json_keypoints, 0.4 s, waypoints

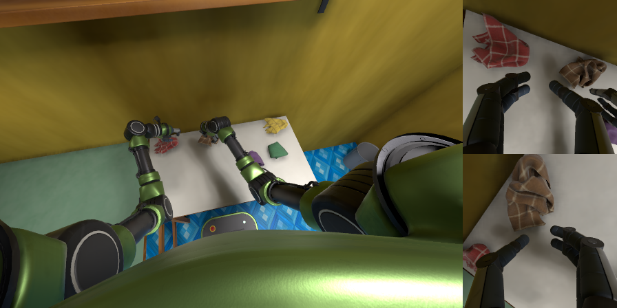R 623 20 109, 17 5 -98, -60 -79 -14, 34, tips 0 -26 145, 12 25 147, -12 25 147. L 633 215 166, 34 -13 -93, 18 -96 20, 30, tips 0 24 145, 12 -23 146, -12 -23 147. Base. Head -11 63. Camera 96 -11 896, 44 -9 -89, -19 -98 0
{"right": {"points": [602.5, 14.1, 227.2, 638.8, 40.6, 112.7, 606.5, -1.4, 105.3], "thumb": [0.0, -25.9, 145.4], "index": [11.5, 24.9, 146.7], "middle": [-11.5, 24.7, 146.7]}, "left": {"points": [592.7, 231.5, 277.5, 637.4, 191.5, 170.6, 628.7, 239.2, 160.6], "thumb": [0.0, 23.6, 145.4], "index": [11.5, -23.1, 146.5], "middle": [-11.5, -22.9, 146.6]}, "base": [0.0, 0.0, 0.000], "head": [-0.192, 1.098]}

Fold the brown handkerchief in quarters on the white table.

{"right": {"points": [606.0, 17.2, 182.2, 639.0, 43.4, 66.7, 607.8, -0.1, 60.5], "thumb": [0.0, -26.2, 145.7], "index": [11.5, 24.8, 146.8], "middle": [-11.5, 24.6, 146.8]}, "left": {"points": [592.7, 231.2, 236.3, 637.4, 191.2, 129.5, 628.7, 238.9, 119.5], "thumb": [0.0, 23.7, 145.5], "index": [11.5, -23.5, 147.2], "middle": [-11.5, -23.2, 146.7]}, "head": [-0.193, 1.098]}
